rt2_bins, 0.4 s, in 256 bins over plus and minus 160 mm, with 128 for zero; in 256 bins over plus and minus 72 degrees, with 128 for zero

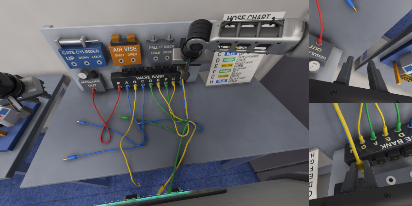R 540 -183 200, 52 -7 -85, 13 99 0, 13. L 449 380 179, 47 17 -87, -34 94 0, 30. Base. Head -7 52. Camera 115 -9 514, 61 -8 -79, -12 -99 0

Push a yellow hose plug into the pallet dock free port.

0 133 163 154 128 127 139 254 128 128 128 128 128 128 184 128 128 128 128 128
